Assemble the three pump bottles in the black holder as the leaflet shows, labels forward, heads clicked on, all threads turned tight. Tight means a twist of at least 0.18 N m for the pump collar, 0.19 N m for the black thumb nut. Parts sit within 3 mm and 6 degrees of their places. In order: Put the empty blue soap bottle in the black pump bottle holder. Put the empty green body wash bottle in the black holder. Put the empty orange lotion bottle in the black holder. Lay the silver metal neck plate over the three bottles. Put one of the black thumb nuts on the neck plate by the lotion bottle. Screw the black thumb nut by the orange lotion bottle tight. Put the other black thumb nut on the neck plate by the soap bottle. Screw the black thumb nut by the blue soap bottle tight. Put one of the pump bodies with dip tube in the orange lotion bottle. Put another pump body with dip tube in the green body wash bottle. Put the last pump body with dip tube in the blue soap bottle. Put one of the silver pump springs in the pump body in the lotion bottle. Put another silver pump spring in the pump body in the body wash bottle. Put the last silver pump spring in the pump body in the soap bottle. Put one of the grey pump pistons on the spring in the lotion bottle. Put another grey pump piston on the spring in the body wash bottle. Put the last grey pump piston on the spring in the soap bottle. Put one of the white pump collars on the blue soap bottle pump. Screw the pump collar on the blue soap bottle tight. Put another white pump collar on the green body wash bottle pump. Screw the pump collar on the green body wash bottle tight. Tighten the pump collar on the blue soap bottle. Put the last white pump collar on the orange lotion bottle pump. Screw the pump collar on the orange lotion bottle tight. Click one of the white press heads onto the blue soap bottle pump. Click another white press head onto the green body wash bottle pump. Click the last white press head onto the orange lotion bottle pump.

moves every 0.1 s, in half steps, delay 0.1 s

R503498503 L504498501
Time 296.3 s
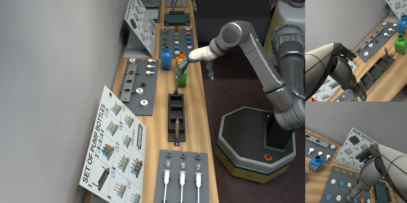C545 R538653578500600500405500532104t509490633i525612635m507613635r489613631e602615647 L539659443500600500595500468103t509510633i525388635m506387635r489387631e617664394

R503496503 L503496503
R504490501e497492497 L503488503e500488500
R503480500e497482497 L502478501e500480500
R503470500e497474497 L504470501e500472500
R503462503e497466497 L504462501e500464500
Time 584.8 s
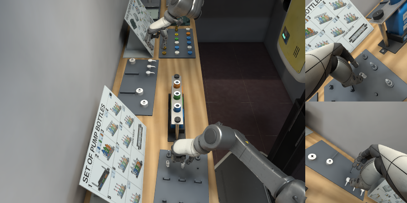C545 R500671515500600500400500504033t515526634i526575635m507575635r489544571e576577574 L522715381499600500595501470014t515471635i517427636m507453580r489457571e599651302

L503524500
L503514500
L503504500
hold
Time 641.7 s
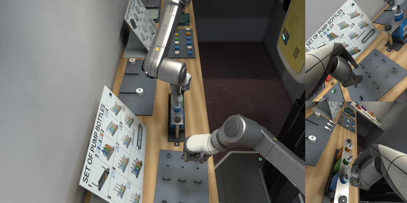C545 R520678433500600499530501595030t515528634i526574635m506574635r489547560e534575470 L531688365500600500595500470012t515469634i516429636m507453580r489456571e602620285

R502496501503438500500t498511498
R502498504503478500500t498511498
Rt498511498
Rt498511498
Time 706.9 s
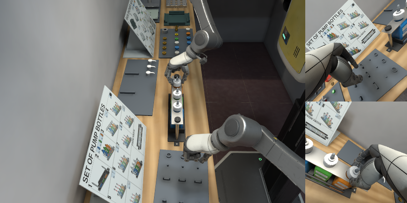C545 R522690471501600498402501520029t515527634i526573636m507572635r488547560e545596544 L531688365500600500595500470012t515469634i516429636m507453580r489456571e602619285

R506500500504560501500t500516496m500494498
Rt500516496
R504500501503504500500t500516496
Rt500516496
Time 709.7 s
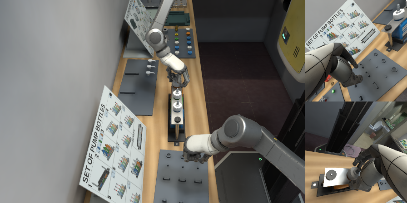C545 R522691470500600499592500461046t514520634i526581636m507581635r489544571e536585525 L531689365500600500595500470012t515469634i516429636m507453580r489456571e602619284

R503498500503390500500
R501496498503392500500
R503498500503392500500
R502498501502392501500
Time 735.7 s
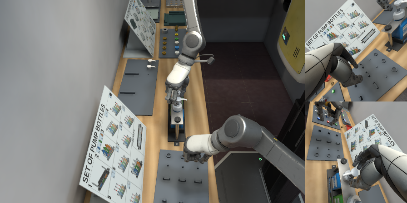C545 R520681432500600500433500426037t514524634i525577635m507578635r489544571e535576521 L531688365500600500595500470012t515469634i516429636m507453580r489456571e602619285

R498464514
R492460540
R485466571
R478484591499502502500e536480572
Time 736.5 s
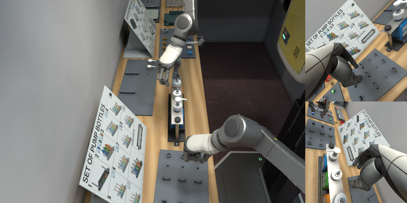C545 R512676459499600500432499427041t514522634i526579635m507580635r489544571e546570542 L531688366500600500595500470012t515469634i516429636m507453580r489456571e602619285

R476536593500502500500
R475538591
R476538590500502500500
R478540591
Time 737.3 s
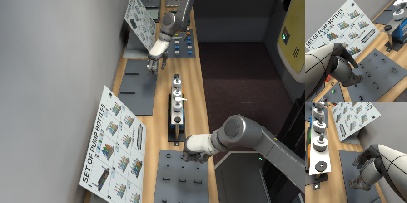C545 R501694498500600500431500428041t514522634i526579635m507580635r489544571e562585564 L531688366500600500595500470012t515469634i516429636m507453580r489456571e602619285

R475538589499502502500
R475538589
R476540590502504501500
R478540588
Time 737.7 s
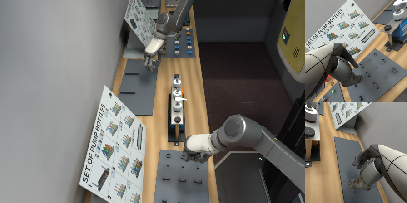C545 R495703518500600499430500429041t514522634i526579635m507580635r489544571e568594569 L531688366500600500595500470012t515469634i516429636m507453580r489456571e602619285

R476540587e512550502
R476538587e507558498
R480536583500502500500e501554493
R484528562e495536488
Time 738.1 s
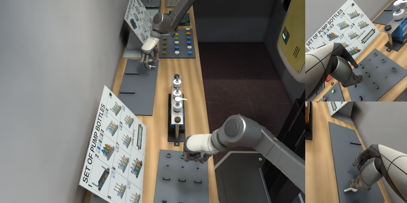C545 R489713539500600500429500429041t514522634i526579635m507580635r489544571e571607569 L531688366500600500595500470012t515469634i516429636m507453580r489456571e602619285

R489516541
R496506517
R502500504
hold
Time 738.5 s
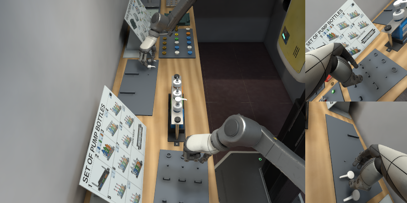C545 R487715545500600499429500430041t514522634i526579635m507580635r489544571e570610568 L531688366500600500595500470012t515469634i516429636m507453580r489456571e602619285

hold
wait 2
R501498498
R500498497
hold
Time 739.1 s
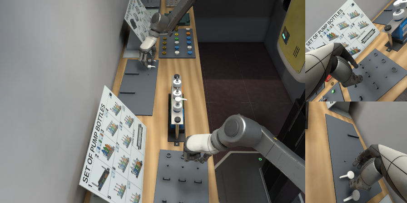C545 R487715545500600500429500430041t514522634i526579635m507580635r489544571e570610568 L531688366500600500595500470012t515469634i516429636m507453580r489456571e602619285

hold
hold
R503510500
R503522500502498501500
R503528500
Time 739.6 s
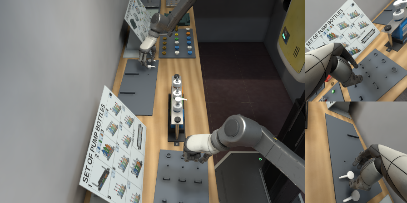C545 R487717545500600500429500430041t514522634i526579635m507580635r489544571e569612567 L531688366500600500595500470012t515469634i516429636m507453580r489456571e602619285

R502524501
R503514500
hold
hold
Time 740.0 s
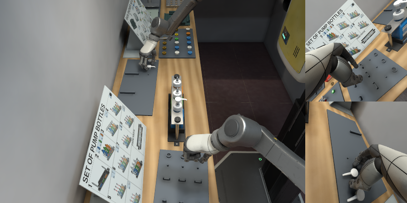C545 R487721545500600500429500429041t514522634i526579635m507580635r489544571e569615566 L531688366500600500595500470012t515469634i516429636m507453580r489456571e602619285

R503498500
hold
Rt501504500i500497500m500497500
Rt501507500i500494500m500494500
Rt502510500i500491500m500491500
Rt502510500i500489500m500490500
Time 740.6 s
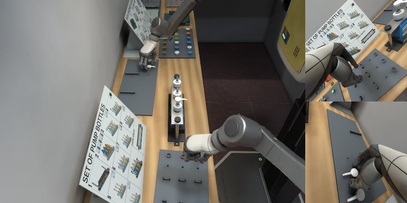C545 R487722545500600500429500429035t514525634i526577635m507577635r489544571e569615566 L531688366500600500595500470012t515469634i516429636m507453580r489456571e602619285

Rt500502500i500499500m500499500
Rt500506498i500498499m500498499r500500498
Rt500507498i499498499m500498499r500500497
Rt501508498i499496499m500496499r500500497
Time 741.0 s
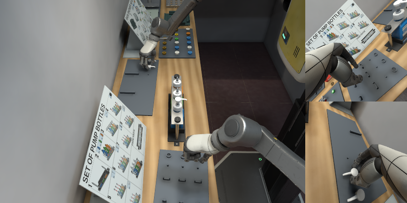C545 R487721545500600500429500429021t516533634i526570635m507570635r489544570e569615566 L531688366500600500595500470012t515469634i516429636m507453580r489456571e602619285

R503488497t500506499r500500497
R504470495t500506498i500496499r500500497
R510450479t500503499i500497500m500499500r500500497
R521436450t500503499r500500497
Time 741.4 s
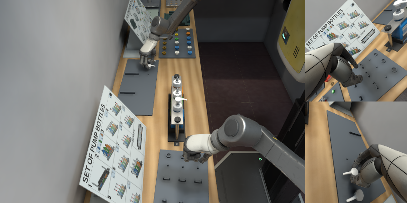C545 R487719545499600501429500429019t516534634i525570635m507569634r489544567e570613567 L531688366500600500595500470012t515469634i516429636m507453580r489456571e602619285

R530432428t500504499r500501497
R533434418t500505499m500498499
R532438412498498499500t500506499i499496499r500501498
R532442412t500506499m500497499r500501498
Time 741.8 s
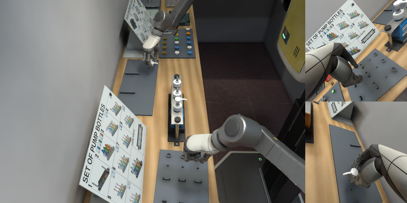C545 R493705531499600501429500429020t516534633i526570636m507570635r489545563e571598571 L531688366500600500595500470012t515469634i516429636m507453580r489456571e602619285

R532446412t500507499
R534446411t500507498r500501499
R534446411498498499500t500507498i500495498m500497499
R535448409t500507498
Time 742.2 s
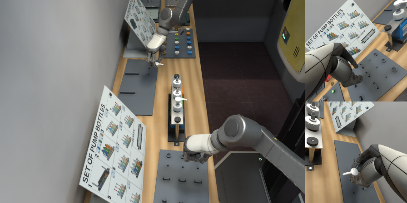C545 R500692509499600500430500429019t516534634i525570636m507569635r489546561e567583568 L531688366500600500595500470012t515469634i516429636m507453580r489456571e602619285

R535450409t500507498r499501499
R535452409498498499500t500507498i499496499
R536454408t500507498
R536456408t500507498
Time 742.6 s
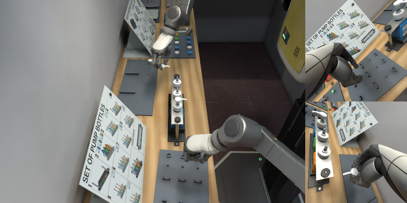C545 R507681489499600499430499428019t516534634i526569635m507569635r488547560e561572561 L531688365500600500595500470012t515469634i516429636m507453580r489456571e602619285

R536460405t500507498
R537468403500498497500t500507498e454468437
R539480402t500507498e450480432
R539496402500498500500t500507498e447500426
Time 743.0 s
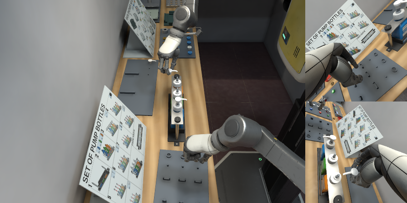C545 R514674470500600499431500428019t516534634i526569635m507569635r488547560e554567552 L531688365500600500595500470012t515469634i516429636m507453580r489456571e602619285

R531508417499498502500t500507498e454516437
R521516444t500507498
R515516473t500507498
R509508492t500504499i500497500m500498500r501499501
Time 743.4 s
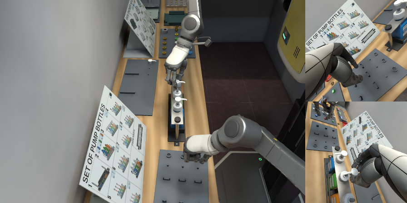C545 R521676451500600499431500427019t516534634i526569635m507569635r488547560e544569538 L531689365500600500595500470012t515469634i516429636m507453580r489456571e602619285

Rt500504500r501499502
Rt500504499
R502498501t500505499i499496499
Rt500506498m500497499r500500501
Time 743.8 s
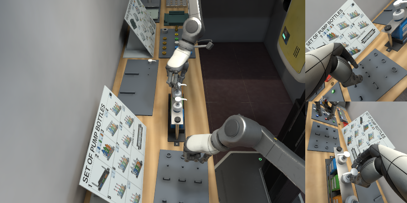C545 R521677451500600499431499427019t516534634i526569636m507569635r489546562e544570538 L531688365500600500595500470012t515469634i516429636m507453580r489456571e602619285

Rt500506499
R502498504
hold
hold
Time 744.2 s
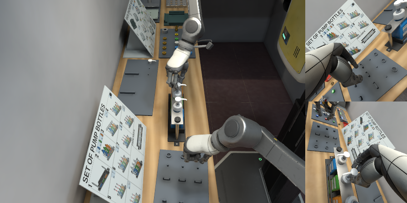C545 R521677451500600499432499427019t516534634i526569636m507569635r489546563e544570538 L531688365500600500595500470012t515469634i516429636m507453580r489456571e602619285

hold
R502502504502498501500
R502506504502496501500
R503508503
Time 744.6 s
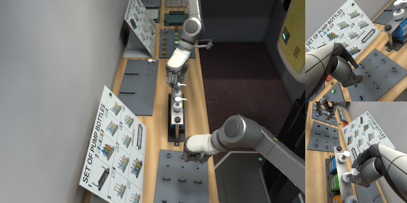C545 R521677451500600500433500426019t516534634i526569636m507569635r489546563e544570538 L531688365500600500595500470012t515469634i516429636m507453580r489456571e602619285

R502506501
R502504501
hold
hold
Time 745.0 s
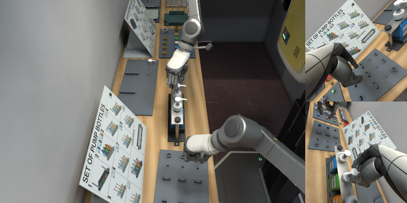C545 R521678451500600500433500426019t516534634i526569635m507568635r489546563e543572538 L531688365500600500595500470012t515469634i516429636m507453580r489456571e602619285

Rt500510497i499495499m500496499r500499501
Rt501518494i499491497m500493497
Rt502527490i498486495m499488495r500500499
Rt502526490
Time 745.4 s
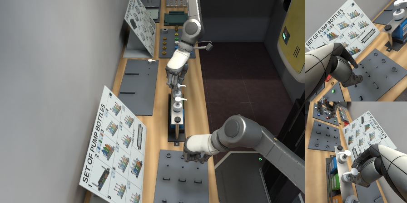C545 R521678451500600500433500426017t516535634i526569635m507568635r489545563e543572538 L531688365500600500595500470012t515469634i516429636m507453580r489456571e602619285

Rt502523491i498487496m499489496r500501498
R503502503t502523491m500490496r500501498
R503504503t502523491
R500506503t502525491i497486496m500489496
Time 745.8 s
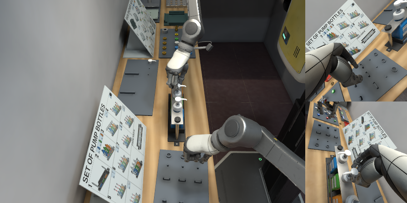C545 R521679451500600500433500426016t516535634i526569635m506567635r489546561e543572538 L531688365500600500595500470012t515469634i516429636m507453580r489456571e602619285

R500510503t502528489i497484495m500488495
R503512503t503531487i497483494m500486494
R503514503t503533486i497482493m499485493
R503514503t503532486
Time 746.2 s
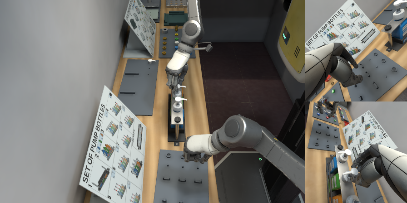C545 R521680451500600500433499426016t516535634i526568635m507567634r489547560e543573538 L531688365500600500595500470012t515469634i516429636m507453580r489456571e602619285

R503516503t503533486m499486494
R503518503t503533486
R502516504t503533486
Rt503533486
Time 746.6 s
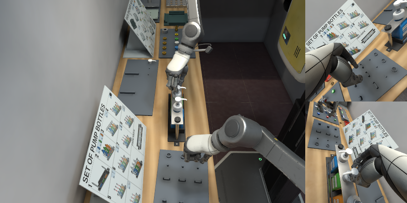C545 R521681451500600500433499426016t516535634i526568635m506566634r489547560e543575538 L531688365500600500595500470012t515469634i516429636m507453580r489456571e602619285

R503510503t503533486
Rt503533486
Rt503533486
Rt502530488i497484495m500488496
R503502503t501525491i498487496m500491497
